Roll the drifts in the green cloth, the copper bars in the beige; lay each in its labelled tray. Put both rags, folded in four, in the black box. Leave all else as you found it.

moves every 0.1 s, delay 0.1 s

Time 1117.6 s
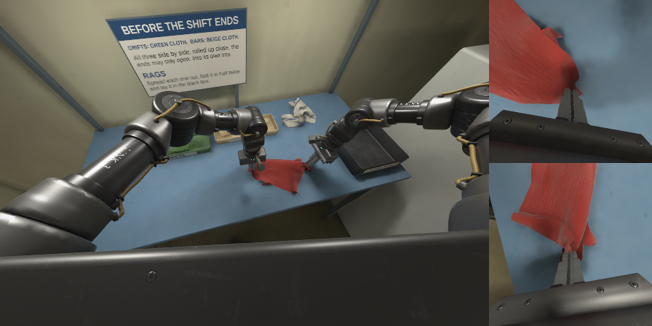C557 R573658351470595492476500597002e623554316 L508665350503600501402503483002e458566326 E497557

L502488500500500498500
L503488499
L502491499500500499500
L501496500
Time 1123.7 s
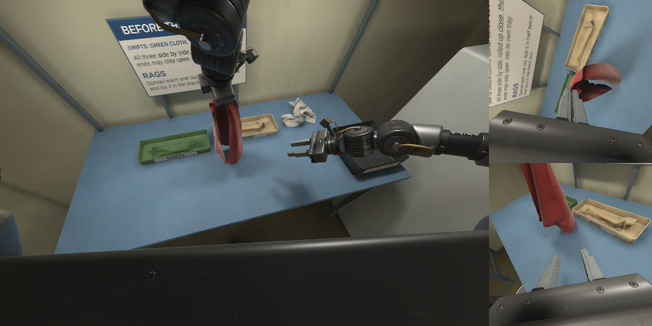C557 R541623347423555533539499592040e643560293 L479574359481583553534556425002e443486306 E497557

R485495498503507505500 L493483502502483502500e524489486
R485496498502506505500 L494484502503483501500e524490485
R485496498502506505500 L494484501503483501500e522494488
R484495498503506505500 L493484501503483502500
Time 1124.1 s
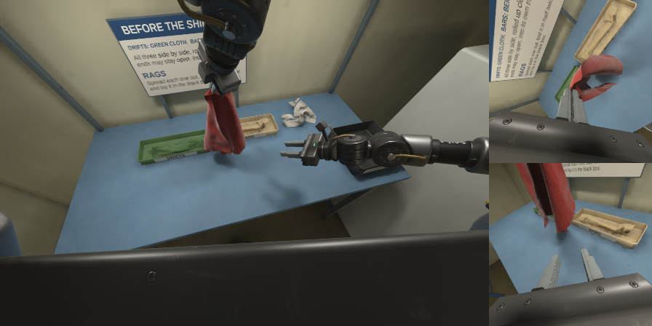C557 R534621346423548542548500588040e642565294 L476567360467580550551559438002e453482301 E497557

R484495498503506505500 L493484502503483502500
R485496498502506505500 L493485502502484501500e514504500
R488498498502504504500 L495489501501488501500
R492500500502503502500 L497494500501492501500
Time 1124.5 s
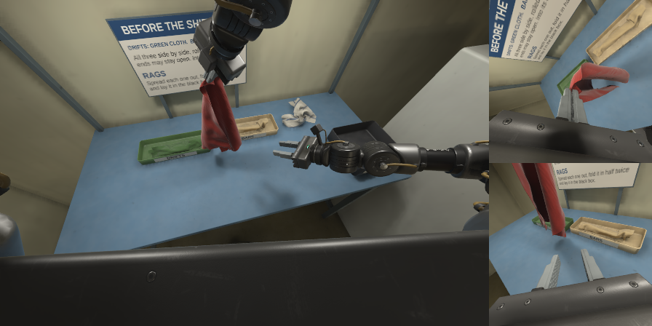C557 R528620345424541550556500583040e639570296 L474561361454578543563562453002e459483300 E497557

R493500501501502502500 L497496500501494501500
R493500500 L498497500501495501500
R494500500501501501500 L498498500501496501500
R494500500501502501500 L498498500500497500500
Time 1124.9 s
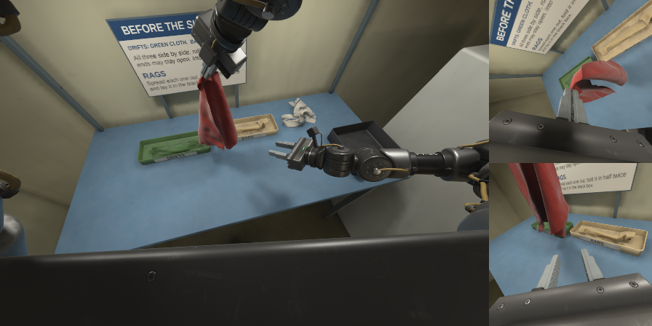C557 R525620345425539553558500582040e637573297 L473559361450577540565564459002e462484300 E497557

L499499500
hold
hold
hold
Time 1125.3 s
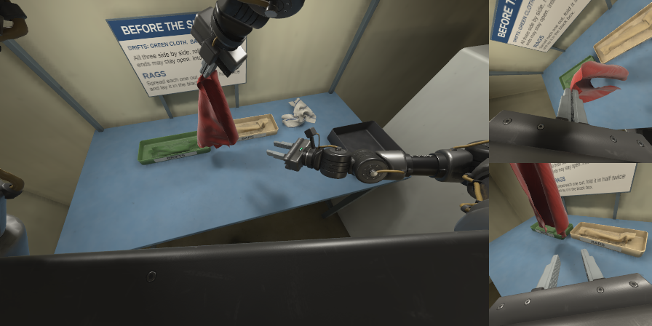C557 R524619345425538555559500581040e637574298 L473559361449577538566563460002e463484300 E497557

hold
hold
hold
hold
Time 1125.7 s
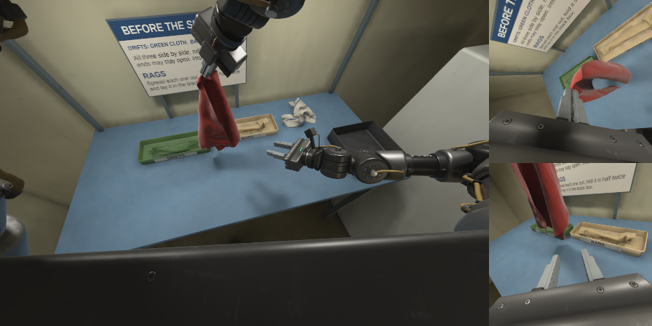C557 R524619345425538555559500581040e637574298 L473559361449577538566563460002e462484300 E497557

hold
hold
hold
hold
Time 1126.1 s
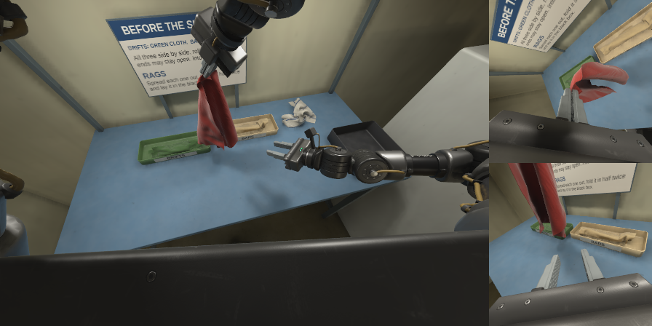C557 R524619345425538554559500581040e637574298 L473559361449577538566563460002e462484300 E497557

hold
hold
hold
hold
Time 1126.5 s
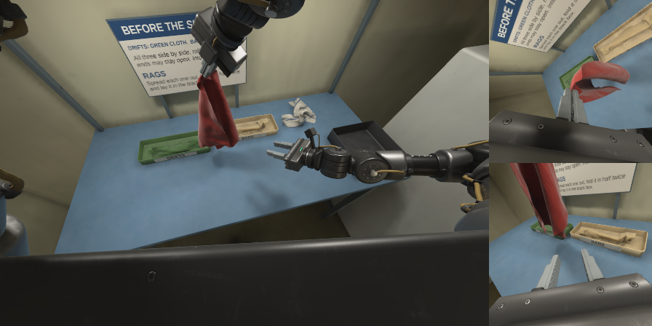C557 R524619345425538554559500581040e637574298 L473559361449577538566563460002e462484300 E497557

hold
hold
hold
hold
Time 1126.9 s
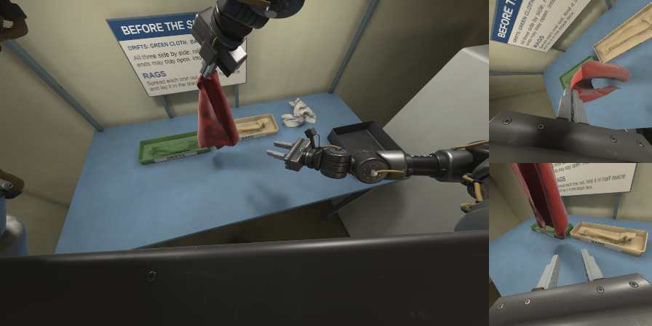C557 R524619345425538554559500581040e637574298 L473559361449577538566563460002e462484300 E497557

hold
hold
hold
hold
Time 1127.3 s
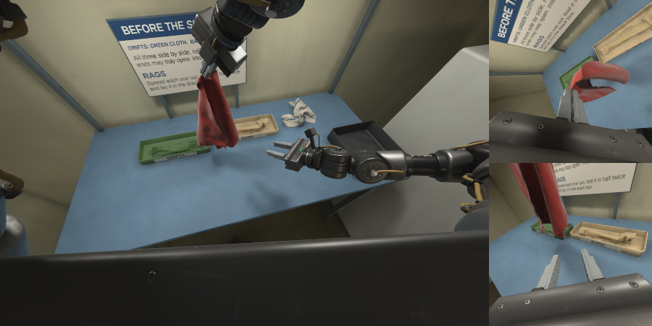C557 R524619345425538554559500581040e637574298 L473559361449577538566563460002e462484300 E497557

hold
hold
hold
hold
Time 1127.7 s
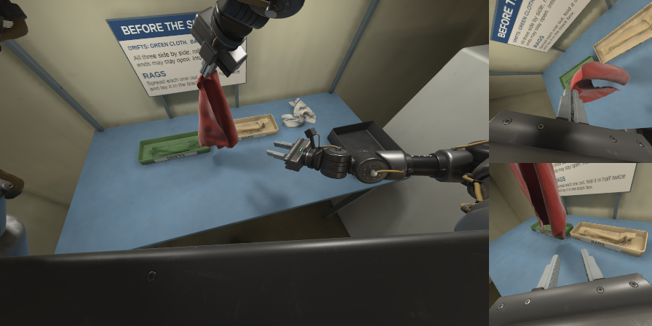C557 R524619345425538554559500581040e637574298 L473559361449577538566563460002e462484300 E497557

hold
hold
hold
hold
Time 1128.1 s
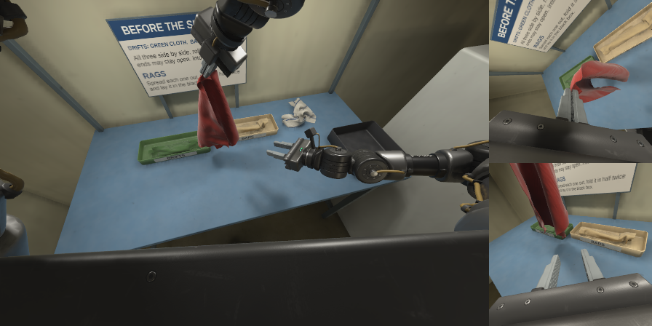C557 R524619345425538554559500581040e637574298 L473559361449577538566563460002e462484300 E497557

hold
hold
hold
hold
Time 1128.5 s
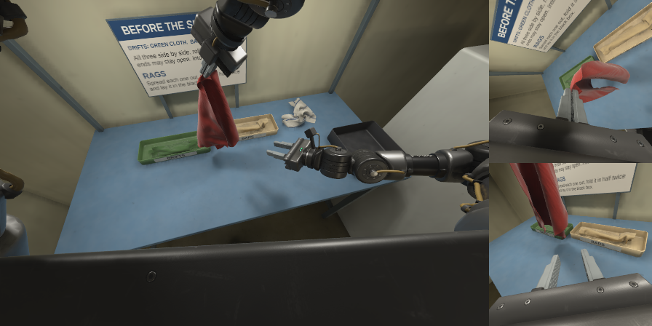C557 R524619345425538554559500581040e637574298 L473559361449577538566563460002e462484300 E497557

hold
hold
hold
hold
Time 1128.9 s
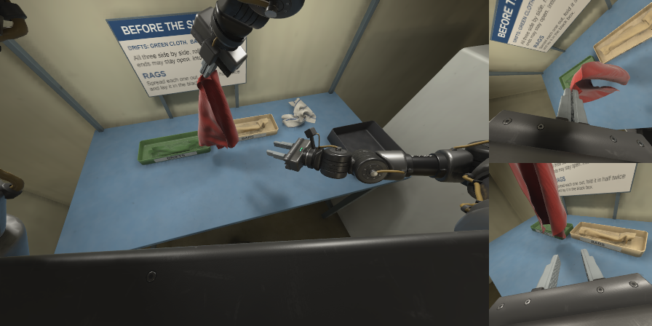C557 R524619345425538554559500581040e637574298 L473559361449577538566563460002e462484300 E497557

hold
hold
hold
hold
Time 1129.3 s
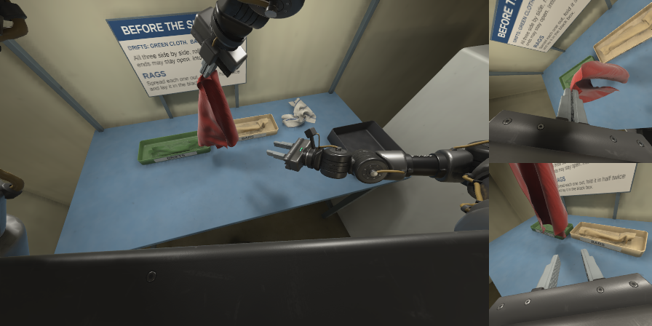C557 R524619345425538554559500581040e637574298 L473559361449577538566563460002e462484300 E497557

hold
hold
hold
hold
